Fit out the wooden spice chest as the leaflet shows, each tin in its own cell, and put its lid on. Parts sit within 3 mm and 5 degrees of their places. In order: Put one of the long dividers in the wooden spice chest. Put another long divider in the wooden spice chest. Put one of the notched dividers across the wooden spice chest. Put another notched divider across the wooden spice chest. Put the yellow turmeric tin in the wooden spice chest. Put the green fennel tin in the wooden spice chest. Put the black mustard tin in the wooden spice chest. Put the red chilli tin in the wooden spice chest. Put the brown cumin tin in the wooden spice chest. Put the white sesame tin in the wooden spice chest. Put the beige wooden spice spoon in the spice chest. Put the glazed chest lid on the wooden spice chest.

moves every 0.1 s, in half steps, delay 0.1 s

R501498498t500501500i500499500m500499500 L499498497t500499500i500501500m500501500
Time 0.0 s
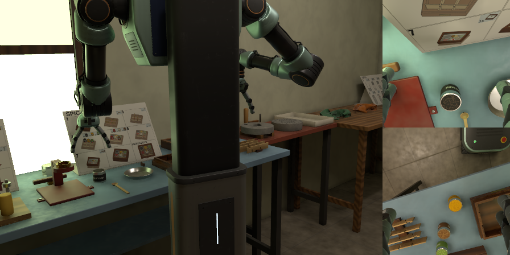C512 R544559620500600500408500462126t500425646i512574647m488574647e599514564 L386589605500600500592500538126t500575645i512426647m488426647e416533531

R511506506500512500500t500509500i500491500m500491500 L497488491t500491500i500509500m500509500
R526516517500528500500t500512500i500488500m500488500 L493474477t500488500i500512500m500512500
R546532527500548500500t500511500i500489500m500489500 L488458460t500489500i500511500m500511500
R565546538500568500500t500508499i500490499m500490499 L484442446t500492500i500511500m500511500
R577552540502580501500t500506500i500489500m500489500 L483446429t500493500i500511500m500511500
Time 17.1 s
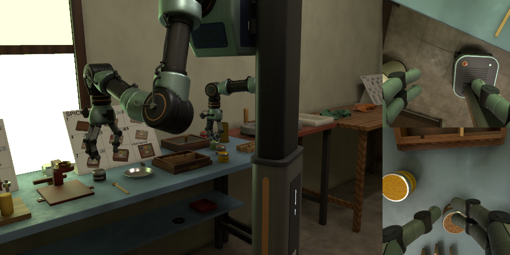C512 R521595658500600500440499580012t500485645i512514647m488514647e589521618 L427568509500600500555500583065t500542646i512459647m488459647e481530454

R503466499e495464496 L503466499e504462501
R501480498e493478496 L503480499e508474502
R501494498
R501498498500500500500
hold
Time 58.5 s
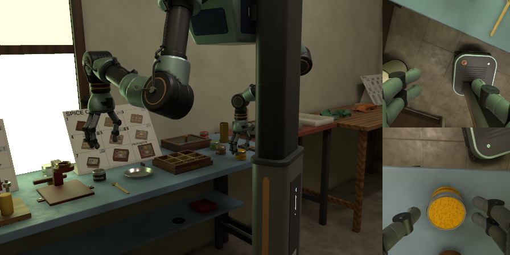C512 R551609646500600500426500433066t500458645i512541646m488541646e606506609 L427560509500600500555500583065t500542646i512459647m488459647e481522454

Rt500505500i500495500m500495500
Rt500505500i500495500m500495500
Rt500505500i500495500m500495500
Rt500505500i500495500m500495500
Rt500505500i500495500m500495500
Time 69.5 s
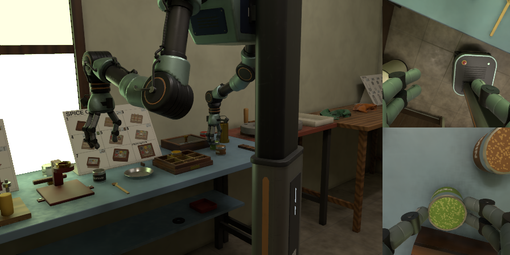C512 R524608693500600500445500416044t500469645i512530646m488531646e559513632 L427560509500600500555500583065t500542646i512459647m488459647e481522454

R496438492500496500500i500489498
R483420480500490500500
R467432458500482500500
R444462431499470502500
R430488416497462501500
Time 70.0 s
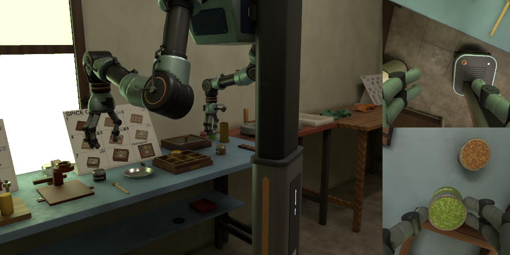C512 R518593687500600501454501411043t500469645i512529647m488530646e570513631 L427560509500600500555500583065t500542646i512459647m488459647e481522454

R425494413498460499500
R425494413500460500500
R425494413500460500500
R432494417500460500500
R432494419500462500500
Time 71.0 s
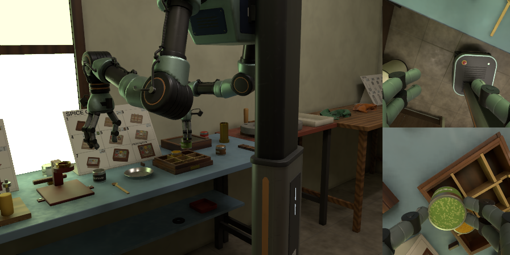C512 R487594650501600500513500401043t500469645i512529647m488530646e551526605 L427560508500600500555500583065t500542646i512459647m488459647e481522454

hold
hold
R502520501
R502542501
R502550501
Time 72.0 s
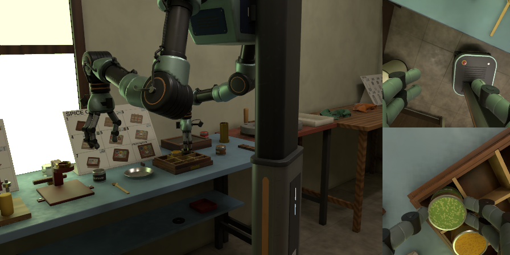C512 R487607651500600500512500401043t500469645i512529647m488530646e548526604 L427560509500600500555500583065t500542646i512459647m488459647e481522454

hold
Rt500507498i500495499m500495499 L495510482500492500500
Rt500501500i500500501m500499500 L487522462500482500500
R503498499t500498500i500501500m500501500 L478536438500472500500
R503492499t500497500i500503500m500503500 L470546423502464501500
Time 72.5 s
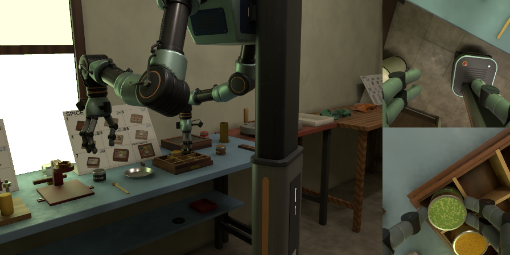C512 R487607651500600500512500401045t500468645i512531647m488531647e548526604 L425563503500600500547500588065t500542646i512459647m488459647e479519448

R505468497500502500500t500496500i500504500m500504500 L469552414502458501500
R509440492500508500500i500503500 L469552414500458500500
R528418480500524500500i500503500m500502500 L469552414500458500500
R548404467500540500500 L468550416499458502500
R560396458500550500500 L469552414499458502500
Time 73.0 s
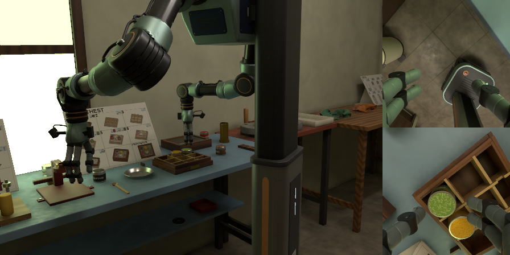C512 R491593648500600501500501400053t500464646i512534647m488535647e554527603 L415578480501600500511500599065t500542646i512459647m488459647e470500427

R563396455498554499500 L469552414501460503500
R560398457498554499500 L470550417500460500500
R558404458498552499500 L470546423500462500500
R549420465498542499500 L476538439499470502500
R537442476498530499500 L485526455499480502500
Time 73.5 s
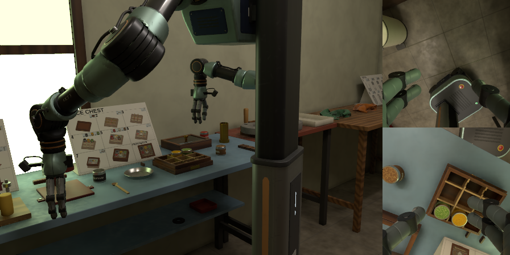C512 R506566636500600501454501411054t500464646i512535647m488535647e575524602 L407592458501600500474500597065t500542646i512459647m488459647e467495424

R521468488498518499500 L495512477499488502500
R508490496 L500502494
hold
hold
hold
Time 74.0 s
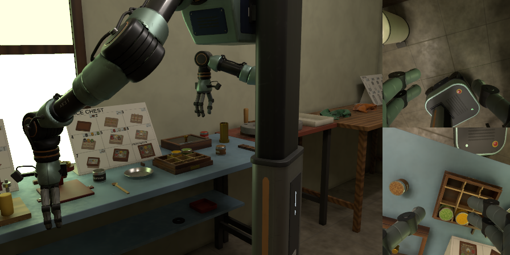C512 R509560634500600500445500416054t500464646i512535647m488535647e581522605 L405595454500600500467500594065t500542646i512459647m488459647e467495424

hold
R504500501 L503498503
hold
hold
hold
B501498499
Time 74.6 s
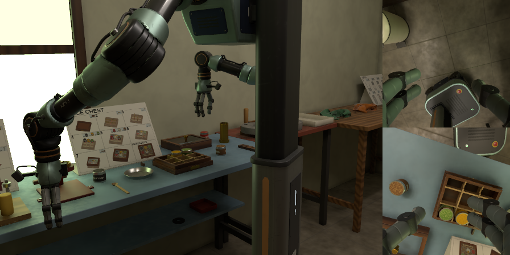C512 R509560634500600500445500416054t500464646i512535647m488535647e581522605 L405595454500600500467500594065t500542646i512459647m488459647e467496425

B506492495
B512484490
B518476486
L501494511 B524468481
B529460477
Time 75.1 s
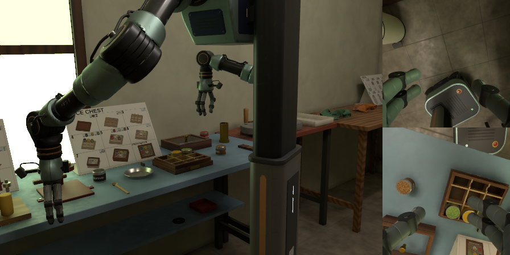C512 R512560641500600501443500418054t500464646i512535647m488535647e583522612 L403595464499600501469499595065t500542646i512459647m488459647e464496434

B532455474
B535451471
B537448469
B538447468
B539445467
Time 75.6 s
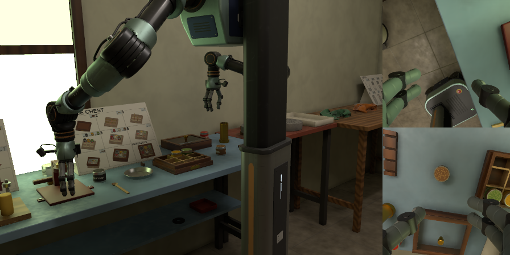C512 R523561675500600500435500424054t500464646i512535647m488535647e591522638 L397595510500600500479500598065t500542646i512459647m488459647e455496473

B539446467
B536449470
B534452472
B530458475
B526465478
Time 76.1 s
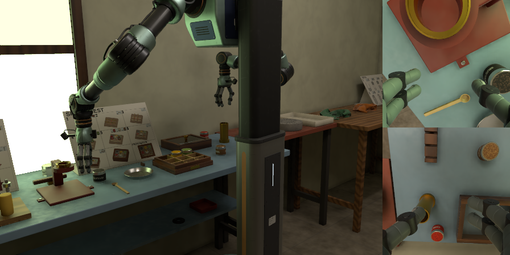C512 R541561711500600500426500432054t500464646i512535647m488535647e603522665 L396595562500600500491500600065t500542646i512459647m488459647e449496518

B521472483
B515480488
B509488492
hold
hold
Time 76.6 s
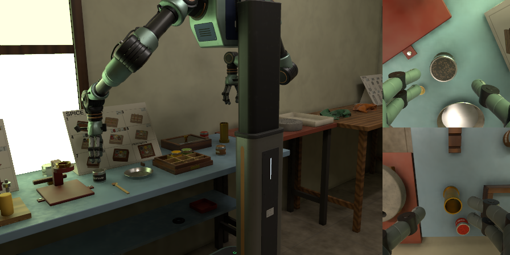C512 R551561728500600500422500437054t500464646i512535647m488535647e611522678 L398594588499600500497500600065t500542646i512459647m488459647e448495540

hold
hold
hold
hold
hold
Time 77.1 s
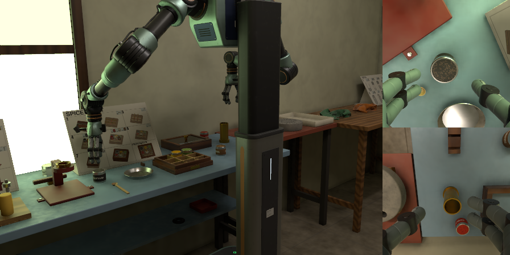C512 R551560726500600500422500437054t500464646i512535647m488535647e611522678 L398595587500600500497500600065t500542646i512459647m488459647e448496540

hold
hold
L502518492
L503538490
L502544492500498500500
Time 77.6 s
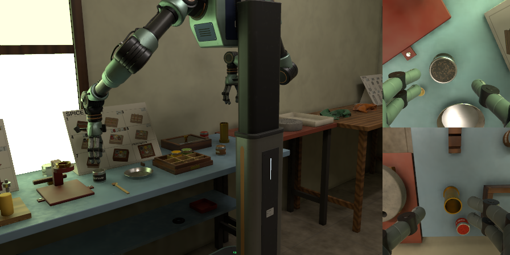C512 R551560727500600500422500437054t500464646i512535647m488535647e611522678 L398596587500600500497500600065t500542646i512459647m488459647e449497541

L502542494
L503538497
L503532499
L503518499
L503504499
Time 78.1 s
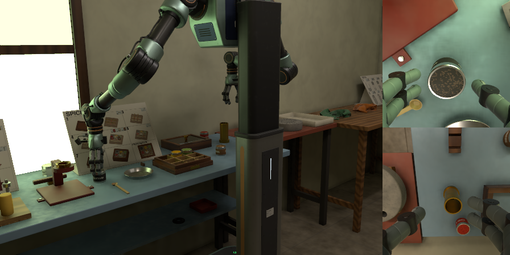C512 R551560727500600500422500437054t500464646i512535647m488535647e611522678 L398608586500600500496500600065t500542646i512459647m488459647e453506548

hold
hold
Lt500495500i500505500m500505500
hold
Lt500495500i500505500m500505500
Lt500495500i500505500m500505500
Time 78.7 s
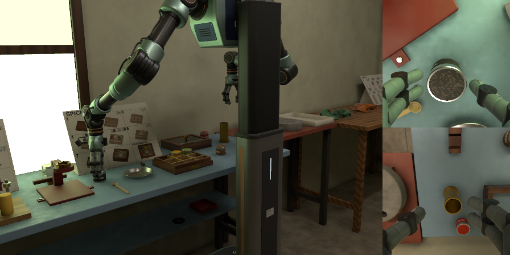C512 R551560727500600500422500437054t500464646i512535647m488535647e611522678 L398609586500600500496500600059t500539646i512462647m488462647e453506548

Lt500495500i500505500m500505500
Lt500495500i500505500m500505500
Lt500494500i500506500m500506500
Lt500494500i500506500m500506500
Lt500499500i500501500m500501500
Lt500494498i500504499m500504499
Lt500489497i500508498m500508498
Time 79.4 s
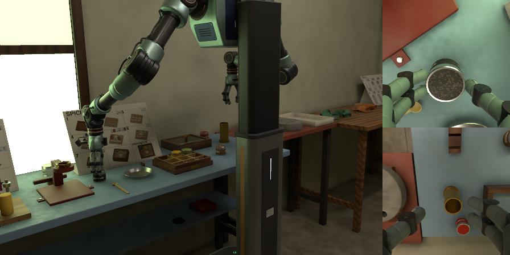C512 R551560727500600500422500437054t500464646i512535647m488535647e611522678 L398608586500600500496500600045t500532646i512469647m488470647e453506548

Lt500485496i500511497m500511497
L500482500
L500456500t500485496i500511497m500511497
L513434506500502500500
L535426522
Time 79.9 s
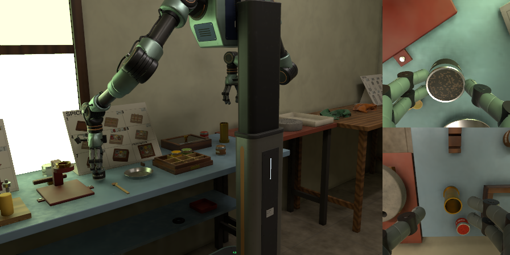C512 R551560727500600500422500437054t500464646i512535647m488535647e611522678 L398604586500600500496500600043t500531646i512470647m488471647e452503545

L564440542500504500500
L590468559501508498500
L602488569501508498500
L604494574500508500500
L602496573500508500500
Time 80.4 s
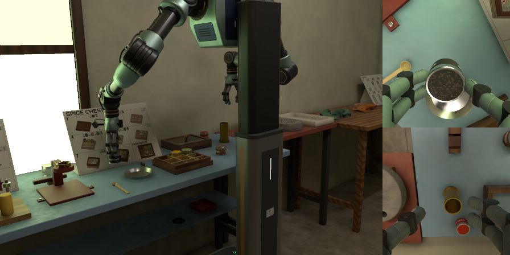C512 R551560727500600500422500437054t500464646i512535647m488535647e611522678 L416593598500600500501500600043t500531645i512470646m488471646e456500538

L603496571500508500500
L601496571500508500500
L603494571500508500500
L601494571500508500500
L601496571500508500500
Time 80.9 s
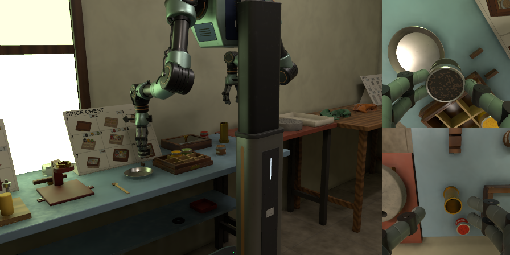C512 R551560727500600500422500437054t500464646i512535647m488535647e611522678 L443592618499600500509500600043t500531645i512470646m488471646e486519552

L588502560501506498500
L560514541501504498500
L533518521
L513510506
L503502499500500500500
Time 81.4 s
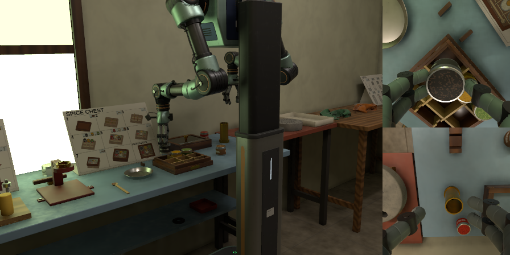C512 R552561727500600500422500437054t500464646i512535647m488535647e611522678 L463594632500600500514500599043t500531645i512470646m488471646e514522572

hold
hold
L499520497
L495542496
L494550498
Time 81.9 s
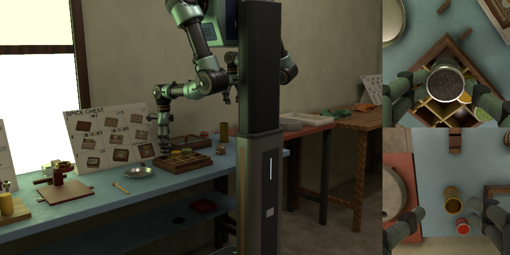C512 R551561727500600500422500437054t500464646i512535647m488535647e611522678 L463596632500600500514500599043t500531645i512470646m488471646e514522573

L498544499
L501534498
L501520498
L501508498
hold
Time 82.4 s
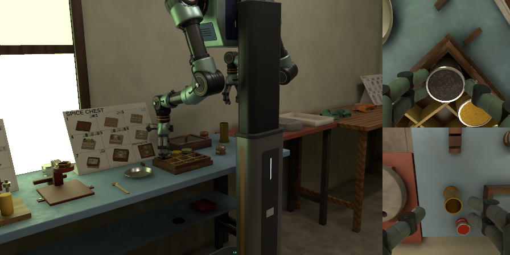C512 R551560727500600500422500437054t500464646i512535647m488535647e611522678 L463607632500600500514500599043t500531645i512470646m488471646e511523574

hold
R487510506500502500500t500496500i500504500m500504500 Lt500489498i500508499m500508499
R474522517500504500500t500494500i500506500m500506500 Lt500496500i500503500m500503500
R457534528500506500500 Lt500501500i500499500m500499500
R449542534500508500500 L498494499t500502500i500498500m500498500
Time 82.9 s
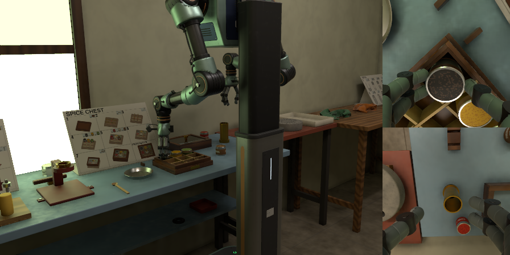C512 R549563729500600500421500438060t500461646i512538647m488538647e606524678 L463607632500600500514500599044t500531646i512470647m488470647e511523574

R441550540502510501500 L496470499500504500500t500503500i500497500m500497500
R438552541502510501500 L489442501500510500500t500503500i500497500m500497500
R438552541502510501500 L468418500500526500500m500497500
R438554543502510501500 L446402499500542500500
R440552542502508501500 L433398499500552500500
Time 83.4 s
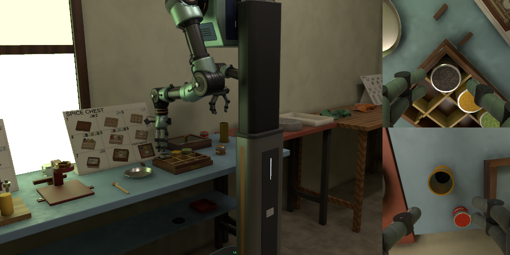C512 R533577740500600499416500445065t500458646i512541647m488541646e583528680 L459595632499600500523500597051t500535646i512466647m488466647e509523572

R438552541502508501500 L429398500500556500500
R441550538502510501500 L430398502501556498500
R448544536502510501500 L434402502499552497500
R460534527502506501500 L448420500498544499500
R473522519502504501500 L463442498500532500500
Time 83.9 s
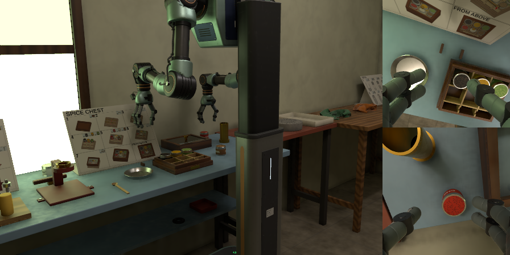C512 R517591751500600499412500453065t500458646i512541647m488541646e566524689 L440568632500600500567500574053t500536646i512466647m488465647e481524566

R489512509 L482466498500516500500
hold
R504498499 L503498499500500500500
hold
R502502501
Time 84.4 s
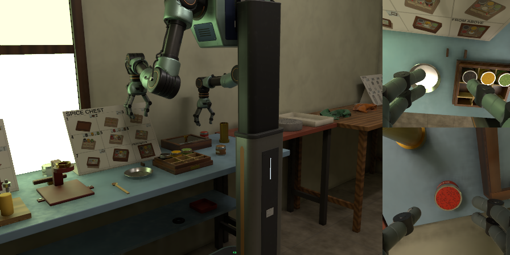C512 R513595754500600500411500454065t500458646i512541647m488541646e561522692 L435560632500600500578500563053t500536646i512466647m488465647e470522564

R498520499
R496536499
R497542497 L503498499
R500540500
R503538499
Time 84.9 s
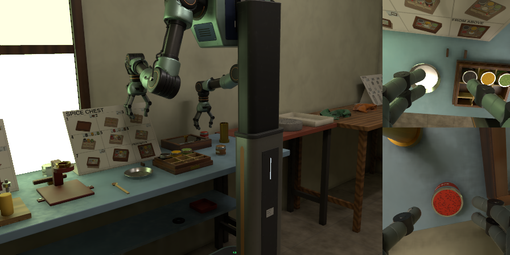C512 R512602754500600500411500454065t500458646i512541647m488541646e560521694 L435560632500600500578500563053t500536646i512466647m488465647e470522564

R503532499
R501516498
R501504498
hold
hold
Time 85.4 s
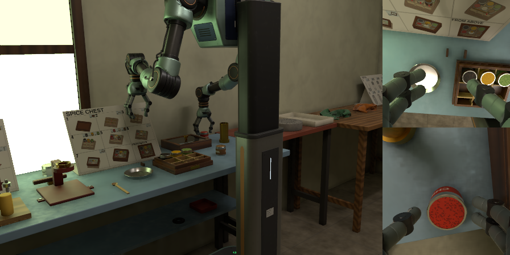C512 R512609754500600500411500454065t500458646i512541647m488541646e558519696 L435560632500600500578500563053t500536646i512466647m488465647e470522564

hold
Rt500504500i500496500m500496500
Rt500505500i500495500m500495500
Rt500505500m500495500
Rt500505500i500495500m500495500
Rt500505500i500495500m500495500
Rt500505500i500495500m500495500
